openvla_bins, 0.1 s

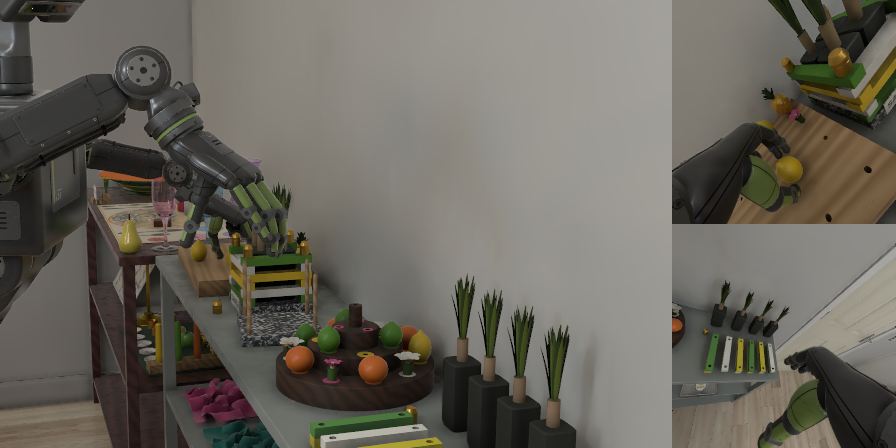R -126 21 1233, -1 98 20, 97 5 -24, 96, tips 15 -12 123, 21 106 124, 4 106 125, -13 107 122, -28 104 102. L -230 65 2291, 7 95 31, -100 7 1, 46, tips 15 -16 124, 24 -77 125, 6 -77 125, -10 -40 66, -21 -39 60. Base. Camera 580, 1 -98 -19

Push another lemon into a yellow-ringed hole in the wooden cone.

128 128 128 128 128 128 255 128 128 128 128 128 128 128 128 128 128 128 128 128 128 128 128 128 128 128 126 128 82 128 118 128 128 138 128 129 138 128 128 128 128 128 128 128 128 128 128
